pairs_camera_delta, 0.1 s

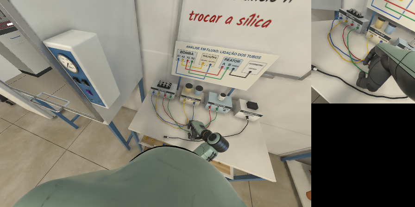R 236 201 745, -25 53 81, 14 -81 57, 13, tips 22 34 129, 23 79 130, 8 52 90, -13 48 79. Base. Camera 756, 0 -62 -79

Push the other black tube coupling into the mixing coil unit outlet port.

position x=-42 y=+7 z=-3 rotation rx=-1.1 ry=-6.1 rz=-6.3 grip=-1 thumb thumb_x=+0 thumb_y=+0 thumb_z=+0 middle middle_x=+0 middle_y=+0 middle_z=-1 ring ring_x=+0 ring_y=+0 ring_z=+0 | base forward=+0 left=+0 turn_left=+0.0
